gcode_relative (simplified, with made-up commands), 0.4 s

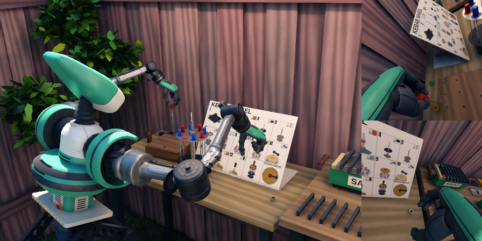R 541 -393 241, 5 16 -99, 94 -34 0, 45, tips 15 17 124, 24 76 125, 7 77 125, -10 40 66, -21 39 60. L 707 250 240, 0 0 -100, -60 80 0, 7, tips 16 -34 125, 22 -54 125, 4 -57 125, -10 -40 66, -22 -39 59. Base. Camera -529 -1230 888, 61 70 -36, 74 -67 -5

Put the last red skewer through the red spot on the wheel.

T1 G91 G1 X0.0 Y0.0 Z0.0 A0.0 B0.0 C0.0 S44.5
T2 G91 G1 X-33.1 Y-50.3 Z58.7 A0.1 B0.1 C-9.7 S0.0
